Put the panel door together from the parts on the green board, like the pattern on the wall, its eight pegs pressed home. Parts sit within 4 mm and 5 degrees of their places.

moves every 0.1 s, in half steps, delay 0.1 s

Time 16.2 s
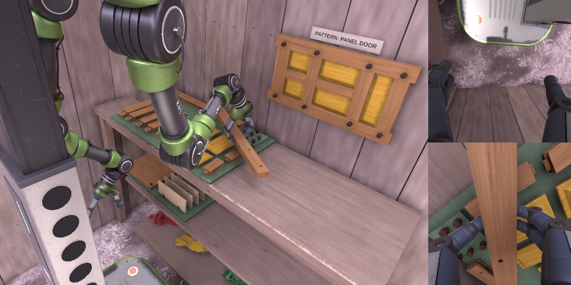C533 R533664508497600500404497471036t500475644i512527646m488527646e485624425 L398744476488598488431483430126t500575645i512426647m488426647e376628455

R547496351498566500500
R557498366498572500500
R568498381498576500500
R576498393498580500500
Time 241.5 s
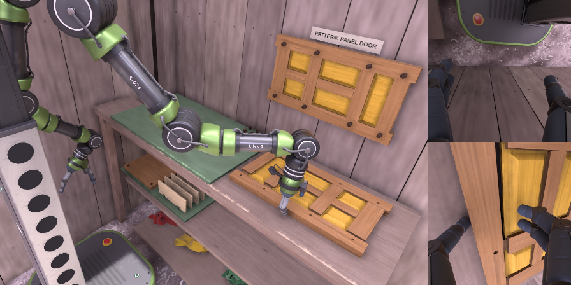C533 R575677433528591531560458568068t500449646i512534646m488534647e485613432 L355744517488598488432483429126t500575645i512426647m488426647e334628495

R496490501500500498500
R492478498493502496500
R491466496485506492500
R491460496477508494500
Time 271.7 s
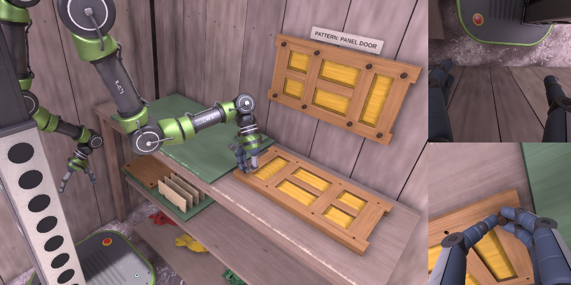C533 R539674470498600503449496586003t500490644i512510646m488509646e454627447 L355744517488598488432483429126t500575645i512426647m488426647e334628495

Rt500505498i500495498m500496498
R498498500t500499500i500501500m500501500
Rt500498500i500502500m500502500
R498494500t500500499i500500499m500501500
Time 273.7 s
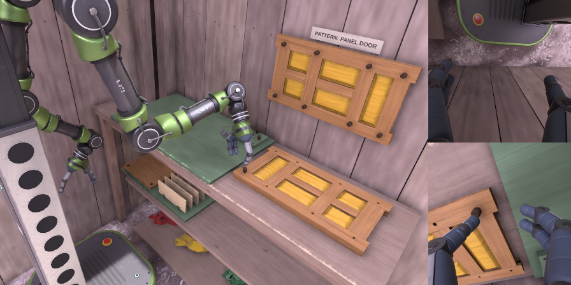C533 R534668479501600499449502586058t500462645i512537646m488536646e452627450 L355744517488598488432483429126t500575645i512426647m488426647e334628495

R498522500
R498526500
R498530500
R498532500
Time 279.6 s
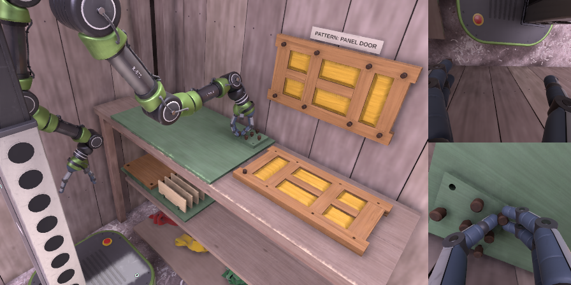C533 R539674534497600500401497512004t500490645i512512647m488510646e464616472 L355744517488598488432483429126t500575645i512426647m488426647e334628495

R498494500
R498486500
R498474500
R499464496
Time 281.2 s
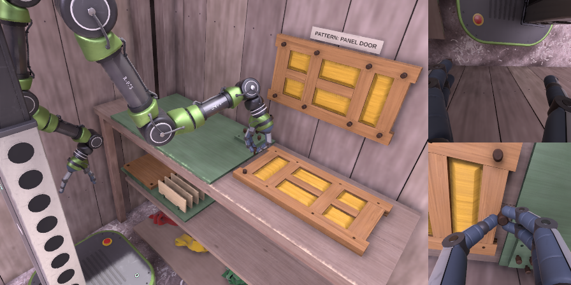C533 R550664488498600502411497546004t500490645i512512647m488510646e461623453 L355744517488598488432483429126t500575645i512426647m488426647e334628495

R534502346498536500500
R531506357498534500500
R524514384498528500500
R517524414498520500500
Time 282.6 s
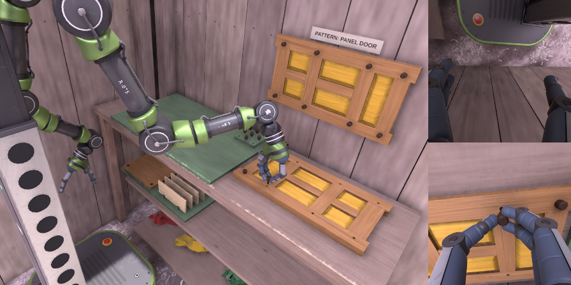C533 R558670452498600502428497569003t500490645i512512647m488510646e463624443 L355744517488598488432483429126t500575645i512426647m488426647e334628495

R496508499501500504500
R496510499
R498512500
R498512500
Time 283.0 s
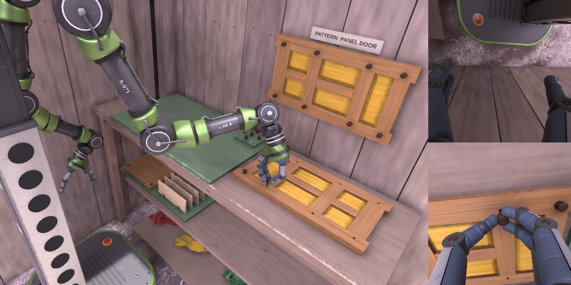C533 R558671452495600502428495569003t500490645i512512647m488510646e464624443 L355744517488598488432483429126t500575645i512426647m488426647e334628495

R498510500
hold
hold
hold
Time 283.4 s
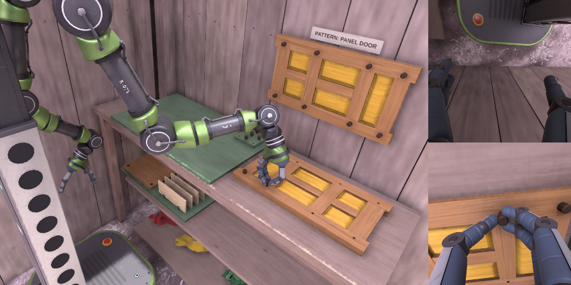C533 R558673452495600502428495569003t500490645i512512647m488510646e464624443 L355744517488598488432483429126t500575645i512426647m488426647e334628495

hold
R498502500t500517491i500481490m500487494
R498504500t500518491i500480490m500486494
R498508500
R496510499
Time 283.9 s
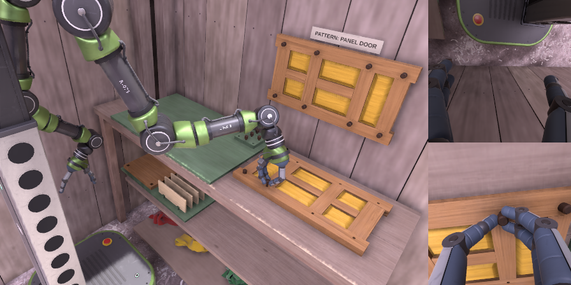C533 R558673452495600502428495569003t500491644i512511646m488510646e464624443 L355744517488598488432483429126t500575645i512426647m488426647e334628495

hold
Rt500514494i500485493m500489496
R498504500t500505498i500495498m500496499
R498500500t500499500i500501500m500501500
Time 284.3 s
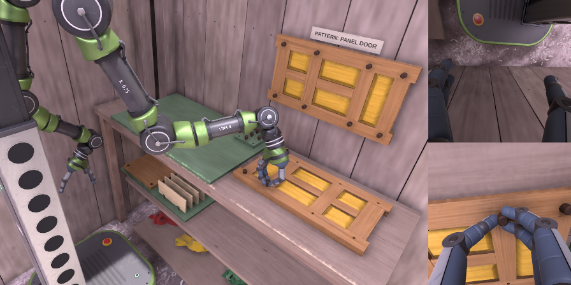C533 R558674452495600502428495569003t500491644i512511646m488509646e464624443 L355744517488598488432483429126t500575645i512426647m488426647e334628495

Rt500498500i500502500m500502500
R496498499t500500499i500499500m500500499
R496490499t500499500i500500499m500501500
R494482501500500498500t500494500i500505499m500507500
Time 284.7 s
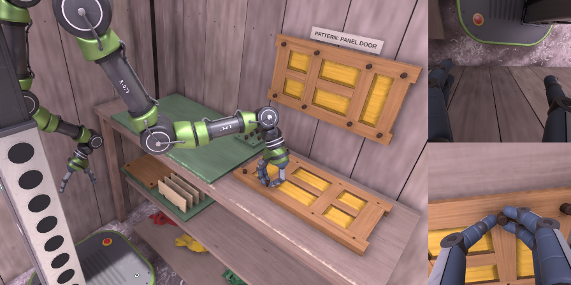C533 R558674452495600502428495569007t500488645i512514647m488511646e464624443 L356744517488598488432482429126t500575645i512426647m488426647e334628495

R490472508499500496500t500482500i500516499m500519500
R485466513498500493500t500476500i500525499m500526500
R479468520496500493500t500483501i500517501m500518501
R474474522496500493500i500508501m500508501
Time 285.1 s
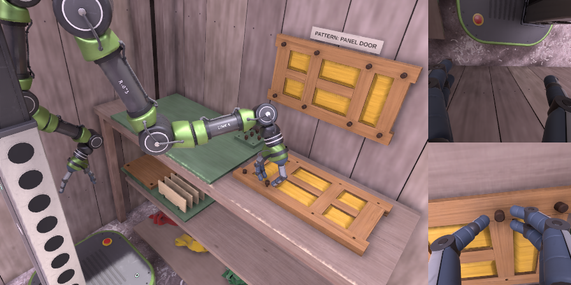C533 R557671453497600502428496569038t500472645i512527646m488527646e463624444 L355744517488598488432483429126t500575645i512426647m488426647e334628495

R471484526496500493500i500501500
R468492529i500499500
R471496528
R474498522499500498500t500498500i500502500m500502500
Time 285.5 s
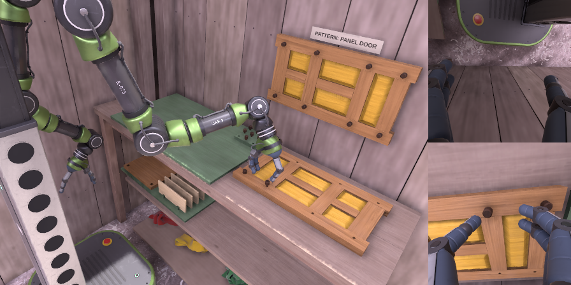C533 R553668457501600499428501569054t500464646i512535646m488535647e458626444 L355744517488598488432483429126t500575645i512426647m488426647e334628495

R482498514
hold
Rt500499500
R498500500
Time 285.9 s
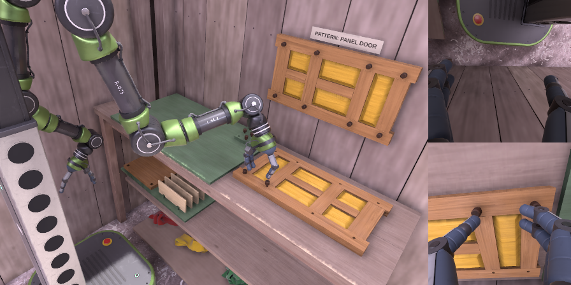C533 R550668460502600499428502569057t500463646i512536646m488536647e456627445 L355744517488598488432483429126t500575645i512426647m488426647e334628495

R498506500
R498512500
R498520500
R498526500
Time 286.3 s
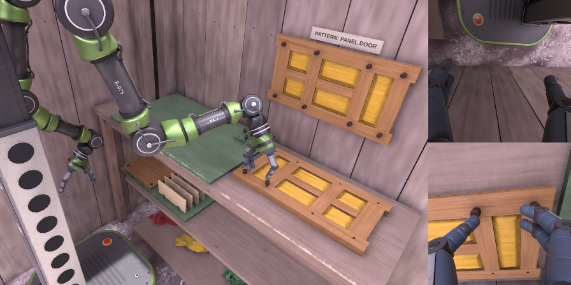C533 R550668460502600499428502569057t500462646i512537646m488536647e456627445 L355744517488598488432483429126t500575645i512426647m488426647e334628495

R498530500
R494534499
R494534501
R494536501
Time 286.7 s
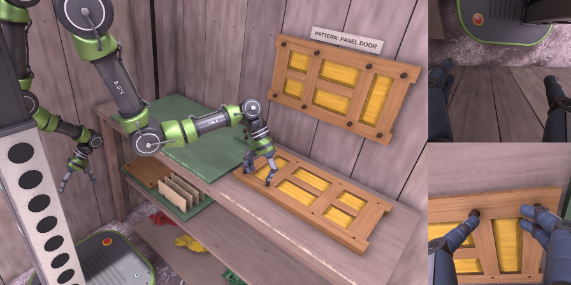C533 R550672460502600498428503569058t500462646i512537646m488536647e455627445 L355744517488598488432483429126t500575645i512426647m488426647e334628495

R496532499
hold
Rt500499501
hold
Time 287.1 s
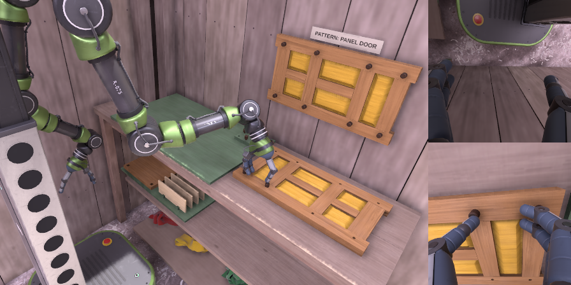C533 R550673460504600497428505569057t500462645i512537646m488536647e455627445 L355744517488598488432483429126t500575645i512426647m488426647e334628496

hold
R497518497
R497508497
R496488499t500500502
R497468503t500504501i500496500m500496500
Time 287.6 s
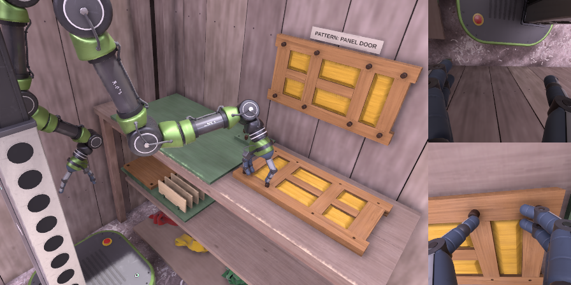C533 R550673461505600497428506569058t500462645i512537646m488536647e454627445 L355744517488598488432483429126t500575645i512426647m488426647e334628496

R497452528505504505500t500512500i500488500m500488500
R496446559503508503500t500512500i500488500m500488500
R492460601501512502500t500513500i500488500m500488500
R490476635501516502500t500503500i500499500m500499500
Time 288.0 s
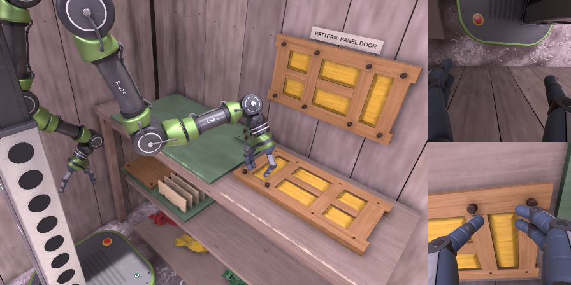C533 R550668464502600499429502571040t500471646i512528647m488528647e457626446 L356744517488598488432482429126t500575645i512426647m488426647e334628495

R488490658503518503500t500507498i500495499m500494499
R488496668503518503500t500504500i500497500m500496500
R487500672503518503500t500505500i500495500m500495500
R487500672503518503500i500496500m500496500
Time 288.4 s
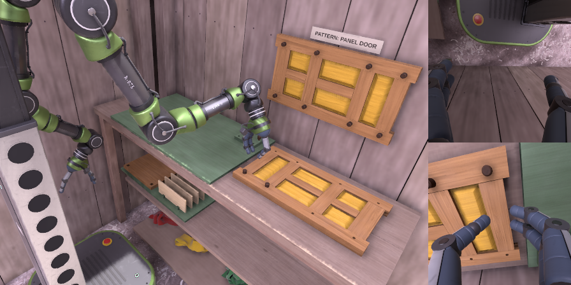C533 R548665487500600500436501577026t500479645i512522646m488521646e464622456 L355744517488598488432482429126t500575645i512426647m488426647e334628495

R486498667504518501500t500506498i500496499m500495499
R487498655504518501500t500514495i500490497m500489497
R488498627502516500500t500499500i500499500m500500501
R489498594502512500500t500495502m500503501
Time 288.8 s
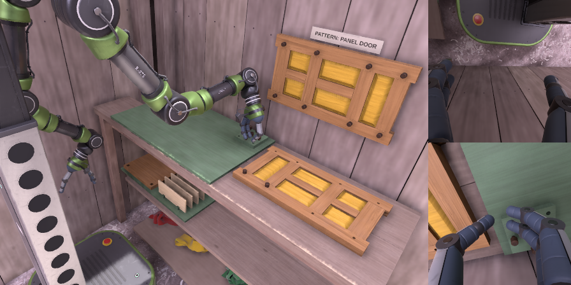C533 R547666514499600501444499583012t500487643i512516645m488515646e472613472 L355744517488598488432482429126t500575645i512426647m488426647e334628495

R493498554
Ri500502501
R498498508
hold
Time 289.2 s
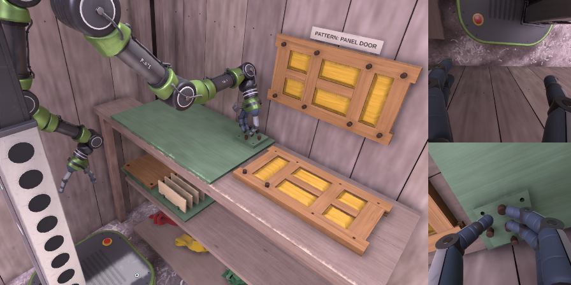C533 R546666526499600501448498586018t500482645i512517646m488517647e475606480 L355744517488598487432482429126t500575645i512426647m488426647e334628495

hold
hold
R499506498502500500500
R499512496
R499518494501500502500
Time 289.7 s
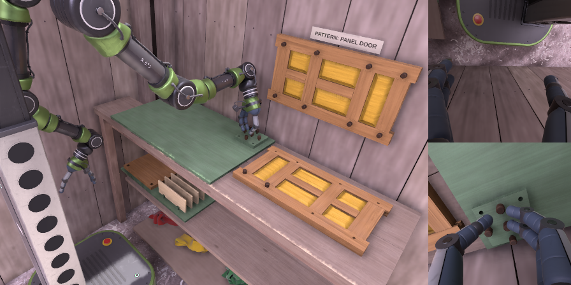C533 R546666527499600502448498586019t500482645i512518647m488517647e475606480 L355744517488598488432483429126t500575645i512426647m488426647e334628495

R499522496
R499526498
R498528500
R498526500
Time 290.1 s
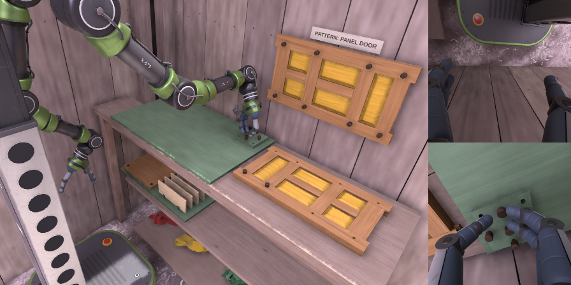C533 R546669526498600502448497586019t500482645i512518647m488517647e476605480 L355744517488598488432483429126t500575645i512426647m488426647e334628495

R499522498
R499514498
hold
hold
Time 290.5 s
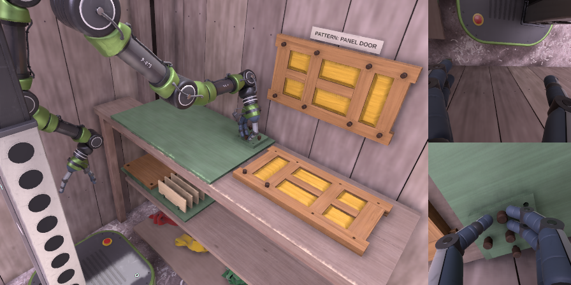C533 R546673526498600502448497586019t500482645i512518647m488517647e476605480 L355744517488598488432483429126t500575645i512426647m488426647e334628495

hold
Rt500504500i500496500m500496500
Rt500505500i500495500m500495500
Rt500505500i500495500m500495500
Rt500505500i500495500m500495500
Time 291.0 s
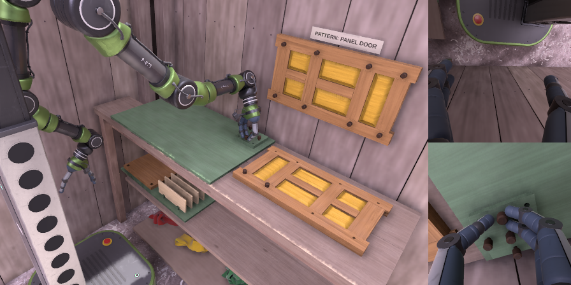C533 R546674526498600502448497586014t500485645i512515647m488515647e476605480 L355744517488598488432483429126t500575645i512426647m488426647e334628495

Rt500505500i500495500m500495500
Rt500501500i500499500m500499500
Rt500506497i500495498m500495498
Rt500513493i500490495m500490495
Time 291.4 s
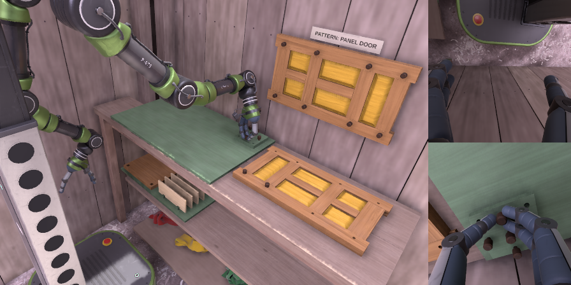C533 R546674526498600502448497586008t500487646i512512647m488512647e476605480 L355744517488598488432483429126t500575645i512426647m488426647e334628495

Rt500517492i500487494m500487494
hold
Rt500514493i500486494
Rm500488495
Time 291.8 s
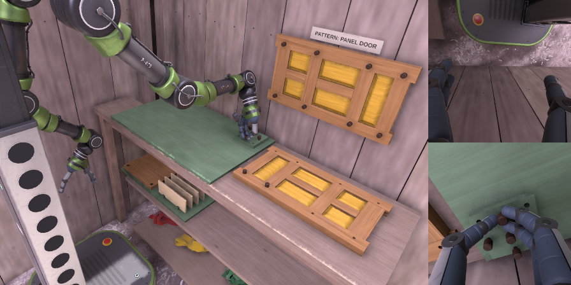C533 R546674526498600502448497586004t500490644i512512646m488510646e476605480 L355744517488598488432483429126t500575645i512426647m488426647e334628495

hold
hold
R498494500
R498486500
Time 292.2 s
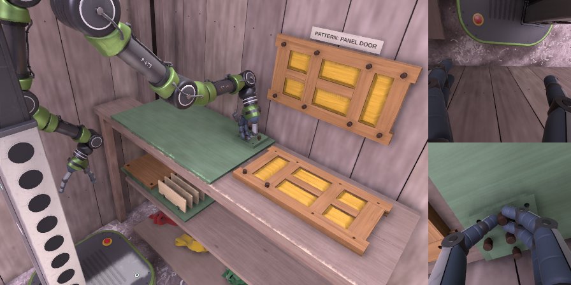C533 R546674526498600502448497586004t500490644i512512646m488510646e476605480 L355744517488598488432483429126t500575645i512426647m488426647e334628495

R499474498
R499462496
R507456481
R516452461
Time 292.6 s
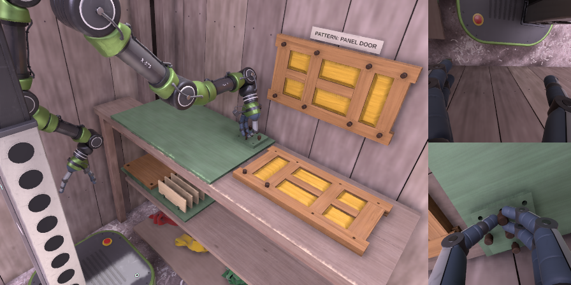C533 R546671526498600502448497586004t500490644i512512646m488510646e476605480 L355744517488598488432483429126t500575645i512426647m488426647e334628495

R530462427
R542474395
R553486369
R560492354
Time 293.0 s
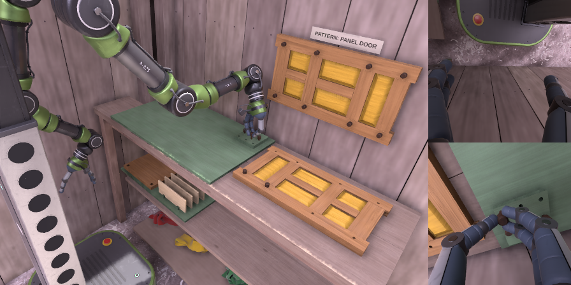C533 R551664515498600503448497586004t500490644i512512646m488510646e476609475 L355744517488598487432483429126t500575645i512426647m488426647e334628495

R562496346
R563498344
R563498344
R563500344t500513494i500485493
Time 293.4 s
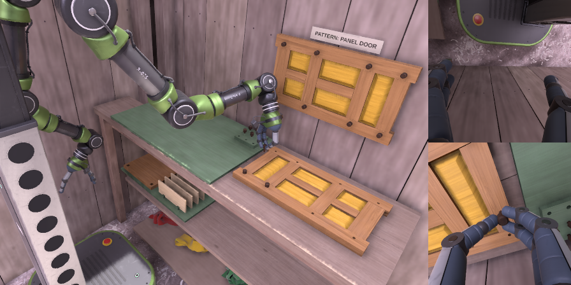C533 R561664490498600503448496586004t500490644i512512646m488510646e477613463 L355744517488598488432483429126t500575645i512426647m488426647e334628495

R563498344
R563498344
R563498344
R563498344
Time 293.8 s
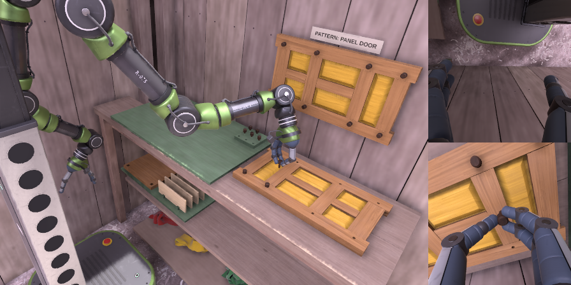C533 R571664466498600503448496586004t500490644i512511646m488510646e481613454 L355744517488598488432483429126t500575645i512426647m488426647e334628495

R563498344
R562498346
R561500350
R557502359
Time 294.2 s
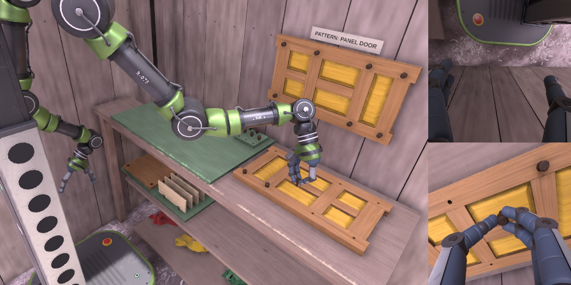C533 R582664441497600503448496586004t500490644i512511646m488510646e487610444 L355744517488598488432483429126t500575645i512426647m488426647e334628495

R545512383
R532520413
R517526448
R508522475
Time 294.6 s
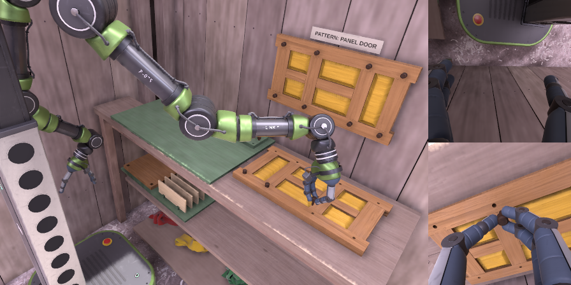C533 R589667423497600503448496586004t500490644i512511646m488510646e495605436 L356744517488598488432483429126t500575645i512426647m488426647e334628495

R502514492
R499506498
hold
hold
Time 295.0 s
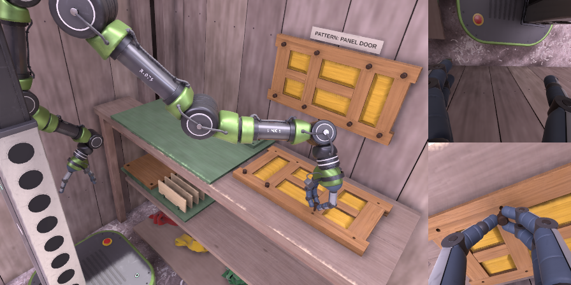C533 R590669421498600503448497586004t500490644i512511646m488510646e496603435 L356744517488598488432483429126t500575645i512426647m488426647e334628495

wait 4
R498496501
Rt500512495i500484493
hold
R498496501
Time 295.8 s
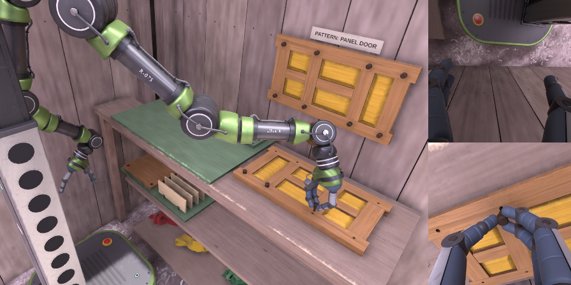C533 R590669421498600503448497586004t500490644i512511646m488510646e496603435 L356744517488598488432483429126t500575645i512426647m488426647e334628495

hold
hold
R494500501
R492504500502500500500
R492506500
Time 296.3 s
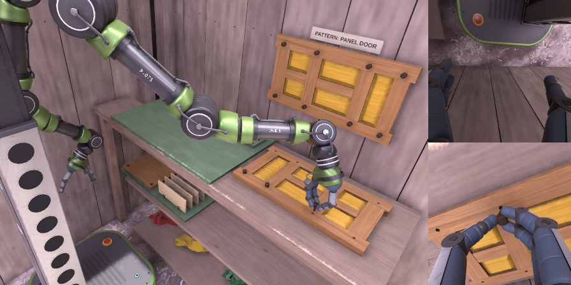C533 R590669421498600503448497586004t500490644i512511646m488509646e496603435 L356744517488598488432483429126t500575645i512426647m488426647e334628495

R494506499
R496508499
R496512499
R498510500
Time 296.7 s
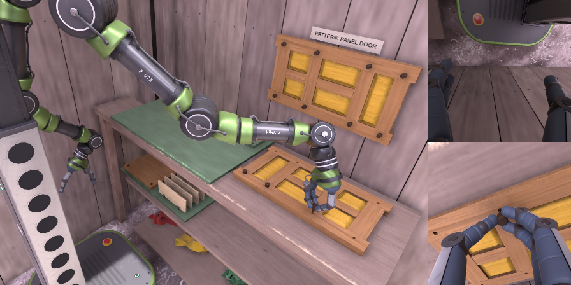C533 R589671421498600503448496586004t500490644i512511646m488509646e496604435 L356744517488598488432483429126t500575645i512426647m488426647e334628495

R498508500
hold
hold
hold
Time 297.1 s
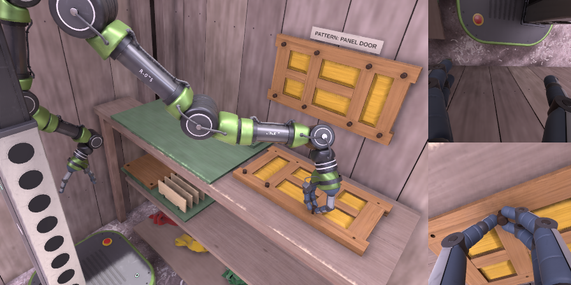C533 R589673421498600503448496586004t500490644i512511646m488509646e496604435 L356744517488598488432483429126t500575645i512426647m488426647e334628495

hold
R496502501t500516492i500482491m500486494
R496504501t500517491i500481490
R496508499m500485493
R496510499t500517492
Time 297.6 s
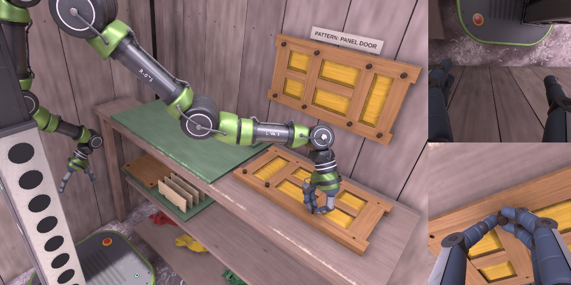C533 R589673421498600503448496586003t500490644i512511646m488509646e496604435 L356744517488598488432483429126t500575645i512426647m488426647e334628495

R496510499
Rt500513494i500486493m500489495
R496504501t500505498i500495498m500496499
R496500501t500499500i500501500m500501500
Rt500498500i500502500m500502500
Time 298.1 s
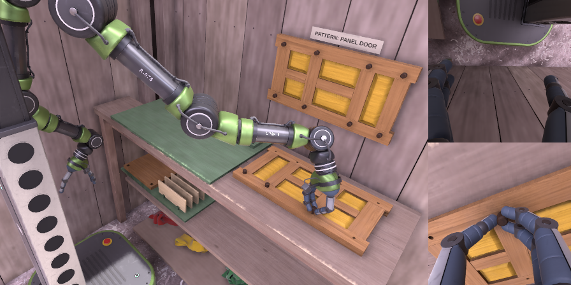C533 R589674421498600503448496586003t500490644i512511646m488509646e496603435 L355744517488598488432483429126t500575645i512426647m488426647e334628495

R496498499t500500499i500501500m500501500
R496492501t500499500i500501500m500502500
R495482503t500494500i500506500m500508500
R492472508499500498500t500482501i500517500m500519500
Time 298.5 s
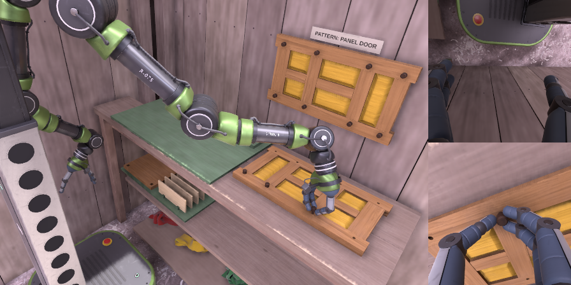C533 R589674421498600503448496586008t500487644i512513646m488511646e496603435 L356744517488598488432482429126t500575645i512426647m488426647e334628495

R488466516495500495500t500476501i500523500m500525500
R484468523t500483501i500516501m500517501
R481474528495500497500t500492500m500508500
R480482532495500497500i500502500
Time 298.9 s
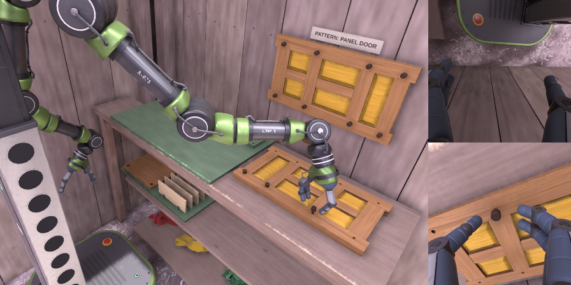C533 R588669423500600501448499586052t500465645i512534647m488534646e493606436 L355744517488598488432483429126t500575645i512426647m488426647e334628495

R477492536
R478496532497500497500
R481498528t500498500i500502500m500502500
R485498519
